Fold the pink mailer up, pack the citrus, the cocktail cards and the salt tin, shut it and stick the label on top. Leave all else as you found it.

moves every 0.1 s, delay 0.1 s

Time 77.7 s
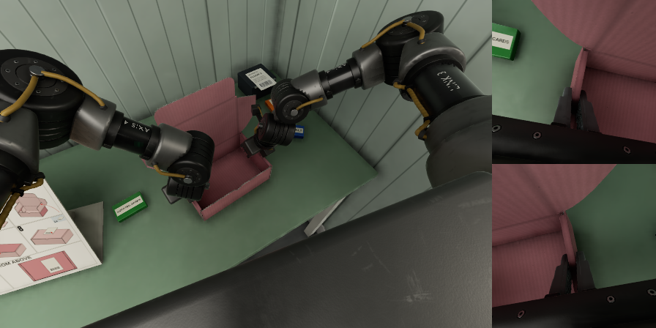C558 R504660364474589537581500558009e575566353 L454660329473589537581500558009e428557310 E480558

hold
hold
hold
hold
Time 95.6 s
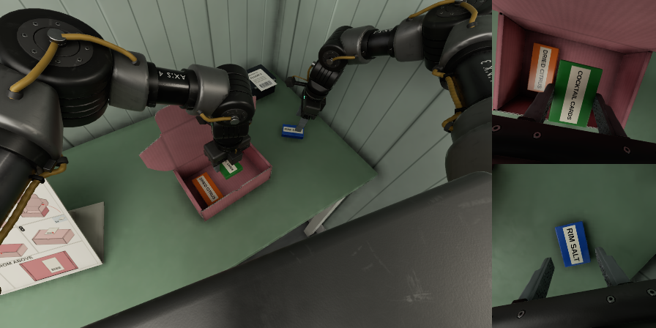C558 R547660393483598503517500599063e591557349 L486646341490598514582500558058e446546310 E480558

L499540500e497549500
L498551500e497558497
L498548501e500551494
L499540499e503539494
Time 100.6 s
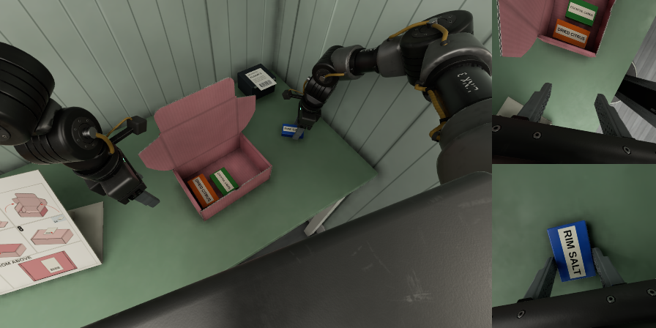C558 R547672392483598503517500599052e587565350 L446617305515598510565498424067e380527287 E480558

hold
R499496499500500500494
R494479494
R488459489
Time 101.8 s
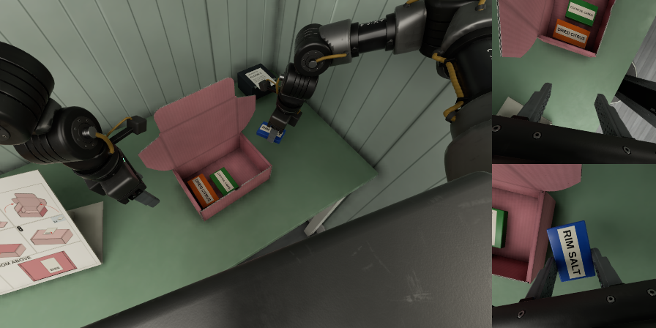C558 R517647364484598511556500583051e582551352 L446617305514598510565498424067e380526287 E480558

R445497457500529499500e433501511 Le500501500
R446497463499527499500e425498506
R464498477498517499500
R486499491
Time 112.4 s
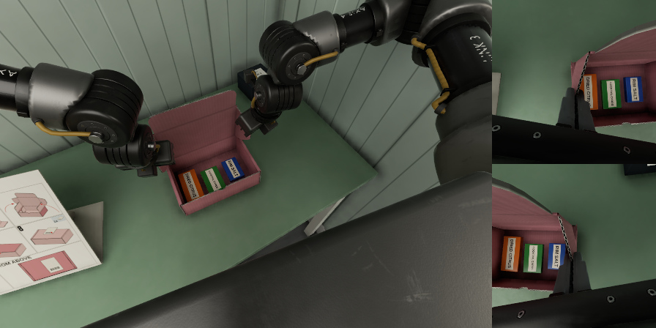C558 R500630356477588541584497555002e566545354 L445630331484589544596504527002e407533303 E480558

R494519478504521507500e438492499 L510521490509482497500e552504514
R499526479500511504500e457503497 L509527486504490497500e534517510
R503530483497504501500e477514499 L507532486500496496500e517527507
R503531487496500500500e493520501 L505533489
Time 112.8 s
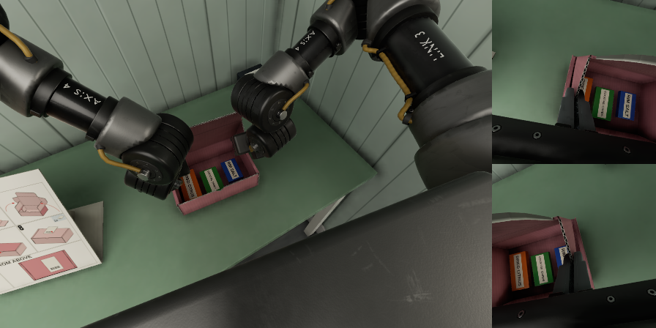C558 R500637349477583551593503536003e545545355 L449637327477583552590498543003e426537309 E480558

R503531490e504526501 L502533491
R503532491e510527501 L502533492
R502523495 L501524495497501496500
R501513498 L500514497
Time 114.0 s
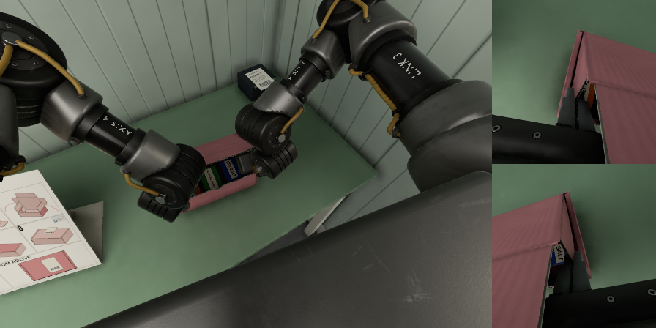C558 R502648345477584549593504537002e546554354 L450648323479583551590497543002e429546310 E480558

L500500500500500500500
hold
hold
hold
L500500501500500500511
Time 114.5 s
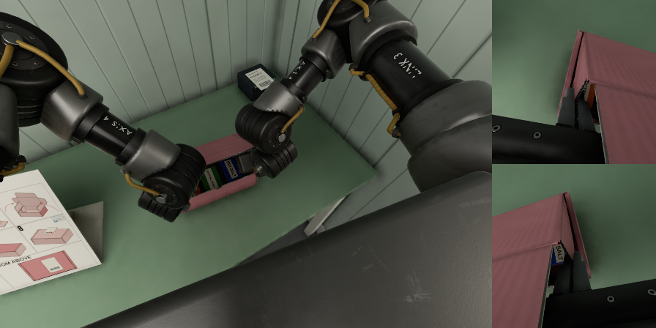C558 R502648345477584549593504537002e546554354 L450648323478583551590497543002e430546310 E480558

hold
hold
hold
hold
L503495491498500498500
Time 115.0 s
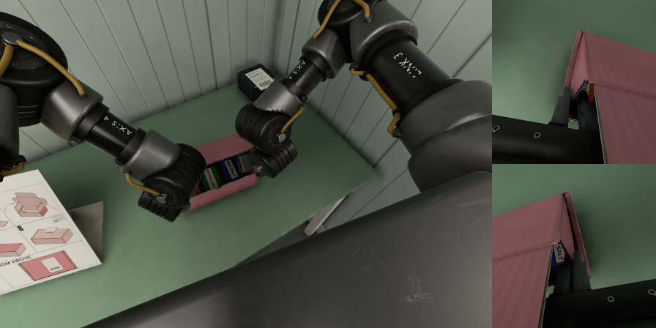C558 R502648345477584549593504537002e546554354 L450648323479583551590497543013e430546310 E480558

L507488480497500497500
L498487473495500497500
L483491472491500496500
L468490473486500495500
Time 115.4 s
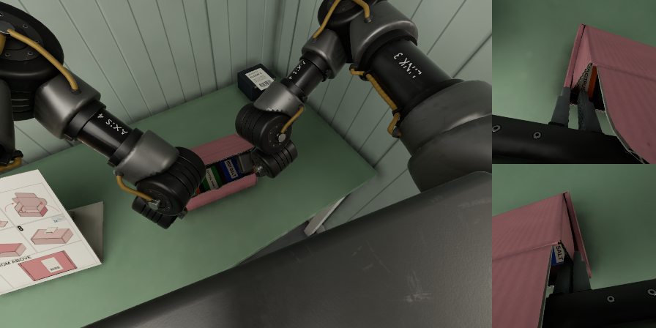C558 R501648345477584549593504537002e545554354 L450644315482586547590496543013e425542309 E480558

L463485475484500493500
L474469480484501493500
L490448487485502495500e454444469
L505437495486503496500e475436469
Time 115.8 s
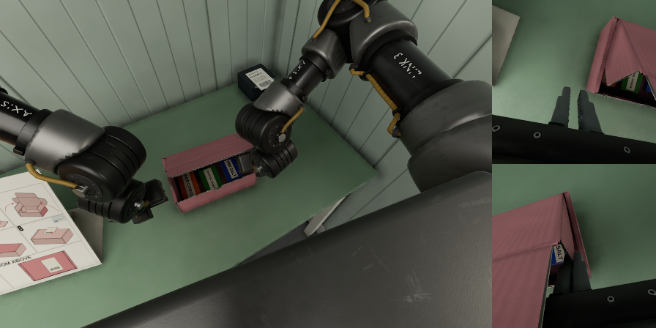C558 R502648345477584549593504537002e547554354 L440637306489595530590497543013e403534302 E480558

L514438500486502496500e487442471
R501502500499500500500 L528455510488501496500
L543473522490501496500
L556487531491501496500
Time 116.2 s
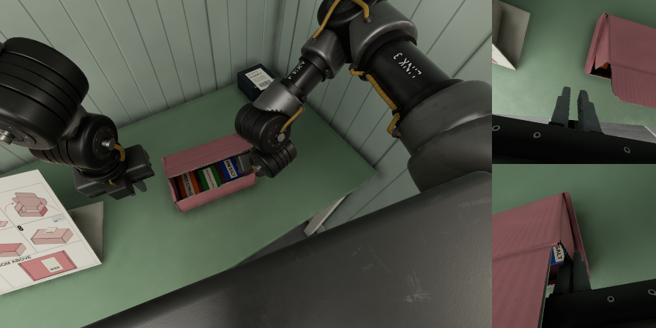C558 R502648345477584549593504537002e546554355 L447613307495599511591500541013e401511294 E480558

L562493534491500497500
L550503527494500497500
L531515516497500498500
L511516507499500499500
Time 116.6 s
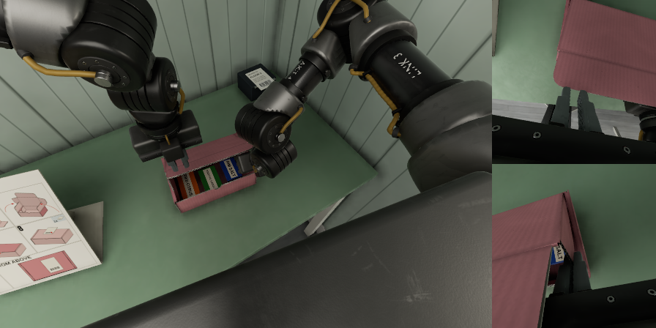C558 R501648345477584549593504537002e545554354 L467612318499600501591500540013e416515301 E480558

L502509503
Le501497499
hold
hold
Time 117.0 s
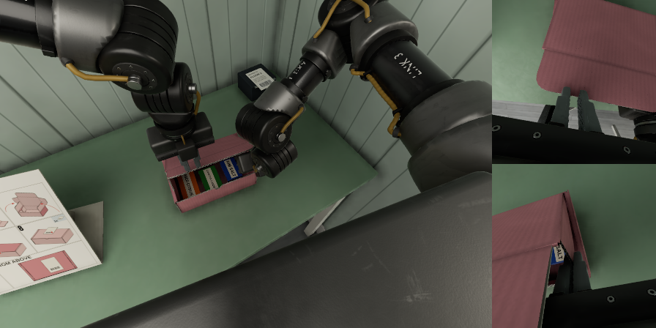C558 R502648345477584549593504537002e546554354 L470615320500600500591500540013e418516302 E480558

L500500500
R501501501499500500540 L500500500500500500487
R501501501499500500540
R500501500499500500540
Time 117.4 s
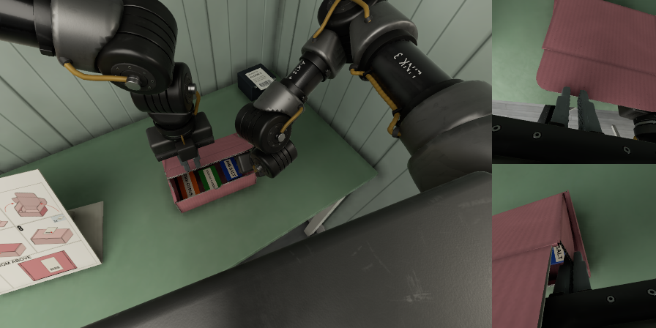C558 R502648345477584548593504537015e547554354 L470615319500600500591500540004e419516301 E480558

R500500500500500500538
hold
hold
R501497496
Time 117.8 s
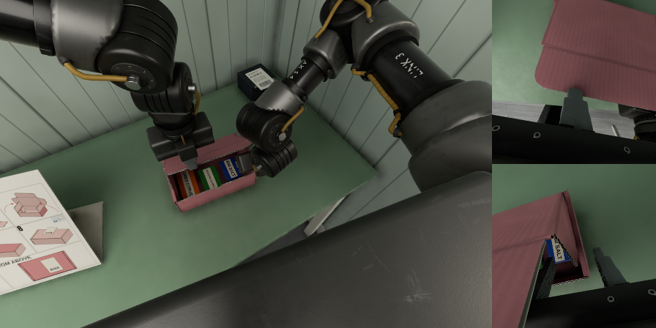C558 R502648345477584548593504537060e547554354 L470615319500600500591500540000e418516301 E480558

R506489485e476485497
R514483480498500499500e477476496
R529486490494500497500e525481504
R542494504489501494500e578491507
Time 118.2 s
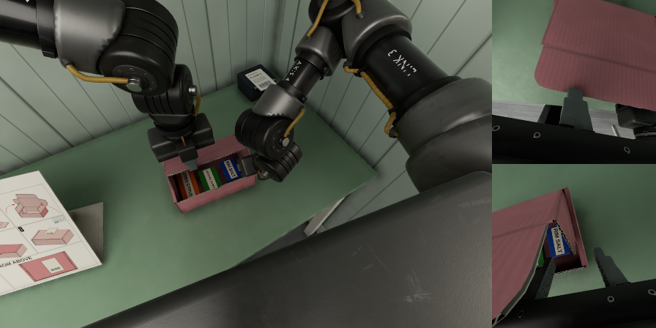C558 R506644340477586547593504537060e545548354 L470615320500600500591500540000e419516302 E480558

R548498518486500493500e605494501 L502502500
R539500528483499493500e591492493 L504506498
R512499539481498492500 L504513493
R484495548481497491500 L503517489
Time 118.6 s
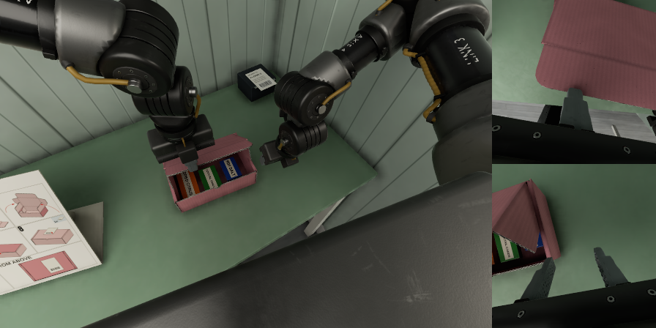C558 R521643347487595528593502537060e577544353 L469616318499600500591501540000e417517302 E480558

R467496551481497490500 L502522486
R460497548483497491500 L502524487
R452501539489499494500 L505524488
R444505529495500497500 L506524489
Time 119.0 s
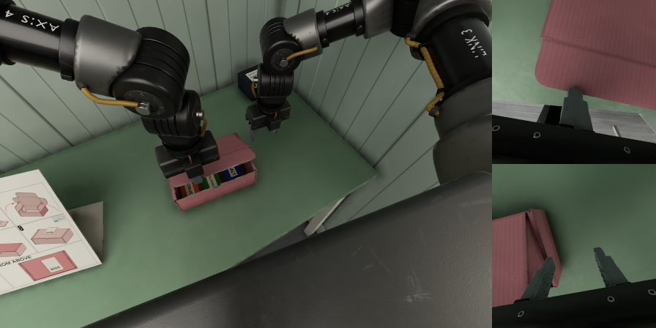C558 R509642368498600503591500540060e559543355 L472625313500600500591500540000e421525305 E480558

R437507521498500499500e426511493 L505523489
R435509515e427513487 L504524490
R438515504e433518484 L503525491
R442520493 L503526492
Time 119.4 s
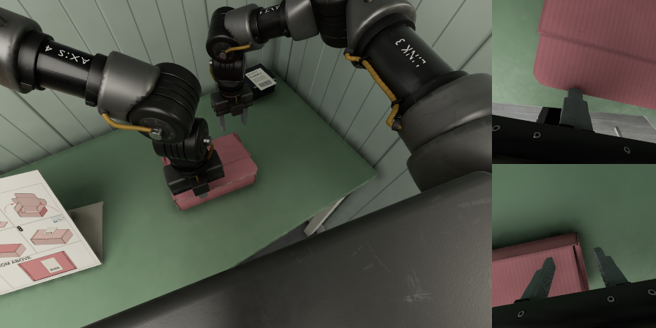C558 R487644375500600499591501540060e536547352 L474633310500600500591500540000e423530307 E480558

R447523485 L503526493
R452527481 L503530493
R459531480 L503536494
R470529483 L502536496
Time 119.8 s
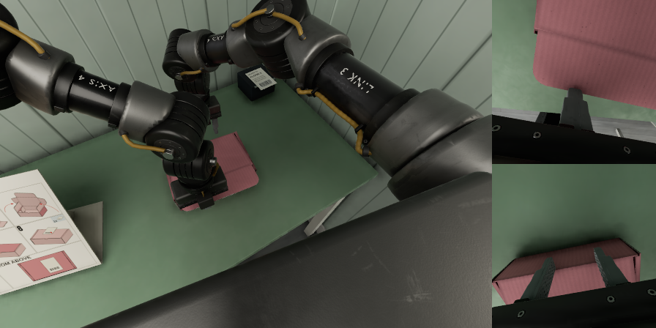C558 R462655370500600499591500540060e508560340 L475646307500600500591500540000e426543309 E480558

R484518490 L501523498
R496506498
L501501500
hold
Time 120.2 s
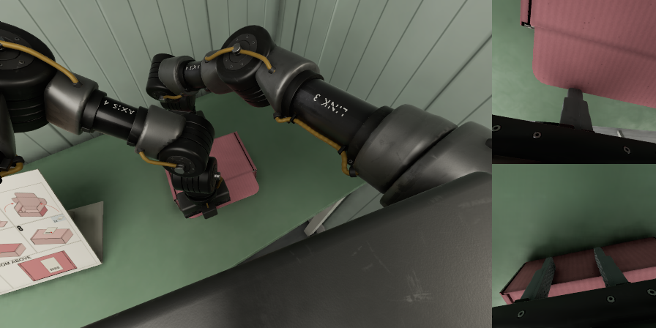C558 R457661366500600500592500540060e504564336 L476654306500600500591500540000e427548309 E480558

hold
R500502499 L497501503500501499500e497496500
R501503498500501500500 L494503506e496499499
L495513506500501500500e494514500
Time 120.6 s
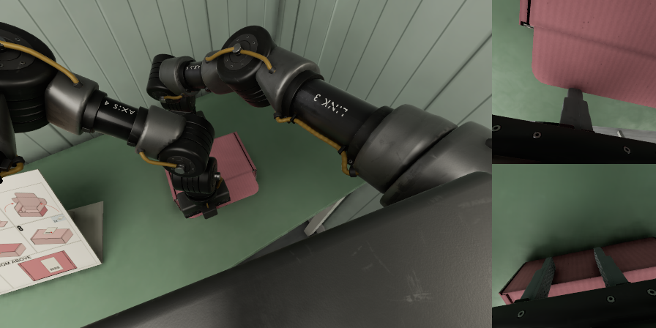C558 R457663366500600500592500540060e504565336 L475655306500600500592500540000e426549309 E480558

R501502499500501500500 L497524503e495530499
R501501499 L498529502e495535498
L498529502e496534497
L496517507e494523497
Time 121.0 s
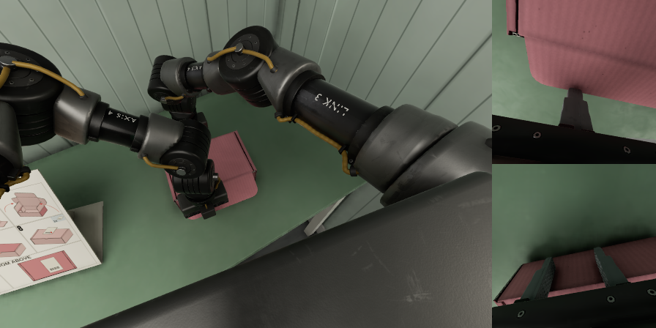C558 R457662366500600500592500539060e504565337 L474662308500600500592500539000e424557309 E480558

L494501513e492508498
L493488516
L492482517
L493478516
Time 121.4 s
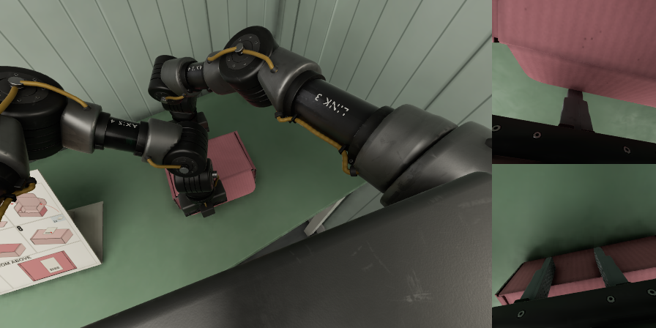C558 R457662366500600500592500538060e505565336 L473664311500600499592500539000e422561308 E480558

L493477515
L493478514
L493480515
L493486517
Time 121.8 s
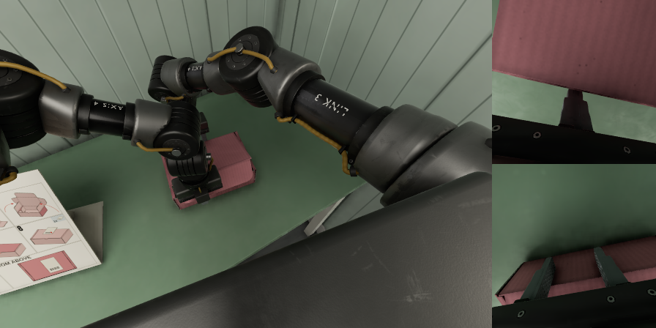C558 R457662366500600500592500538060e504565336 L470655317500600500592500539000e418553308 E480558

L493492517
L495499512
L497504505
L499507501
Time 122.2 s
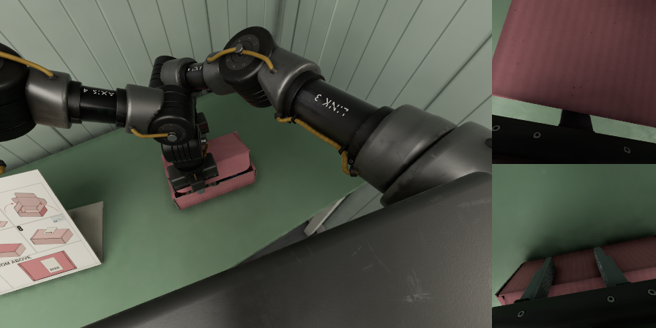C558 R457662366500600500592500538060e504565336 L468652322500600500592500539000e417552308 E480558

L499507501
L500505501
hold
hold
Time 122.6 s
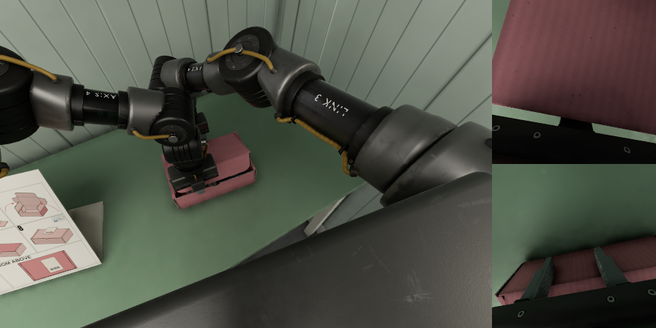C558 R457662366500600500592500538060e504565337 L468654323500600500592500539000e418553309 E480558

R506481505
R513462508
R523456505
R531465497
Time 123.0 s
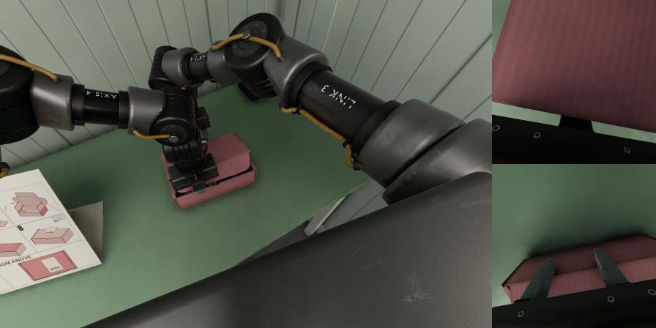C558 R459655368500600500592500539060e509559340 L468654323500600500592500539000e418553308 E480558

R538473490
R540480485
R535492483e538486513
R525504484e524497507
